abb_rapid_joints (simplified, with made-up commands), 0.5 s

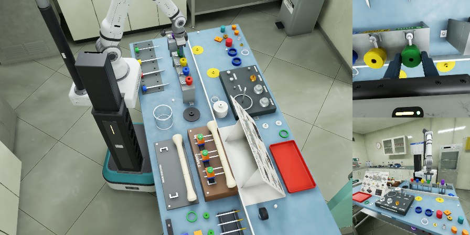R joints 61 22 130 -1 27 12, 248 -346 156, 0 -2 -100, 95 30 0, 39. Torso joints 614. Base. Camera -1108 -520 1466, 56 10 -82, 10 -99 -5
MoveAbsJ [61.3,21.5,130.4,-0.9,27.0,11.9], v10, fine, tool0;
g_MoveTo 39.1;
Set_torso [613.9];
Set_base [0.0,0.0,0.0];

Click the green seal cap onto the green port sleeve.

MoveAbsJ [61.3,22.7,130.5,-0.9,25.8,11.9], v10, fine, tool0;
g_MoveTo 0.0;
Set_base [0.1,0.0,0.0];
